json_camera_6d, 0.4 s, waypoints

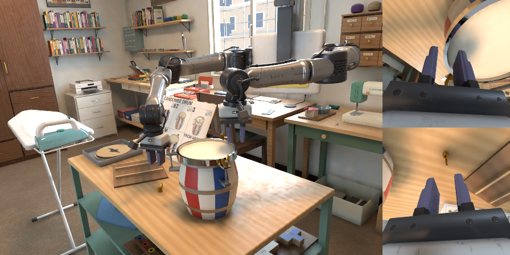R -126 120 1046, 7 95 29, -90 -7 44, 28. L 137 30 881, 7 95 30, -99 3 12, 28. Base. Camera 536, -7 -96 -29
{"right": {"position": [-0.126, 0.120, 1.046], "rotation": [-0.439, 0.294, -0.849, -0.896, -0.068, 0.439], "gripper": 0.028}, "left": {"position": [0.137, 0.030, 0.881], "rotation": [-0.106, 0.301, -0.948, -0.992, 0.033, 0.122], "gripper": 0.028}, "base": [0.000, 0.000, 0.000]}

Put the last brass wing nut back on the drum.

{"right": {"position": [-0.120, 0.189, 1.065], "rotation": [-0.438, 0.290, -0.851, -0.896, -0.068, 0.438], "gripper": 0.028}, "left": {"position": [0.138, 0.030, 0.881], "rotation": [-0.106, 0.301, -0.948, -0.992, 0.033, 0.122], "gripper": 0.028}, "base": [0.000, 0.000, 0.000]}
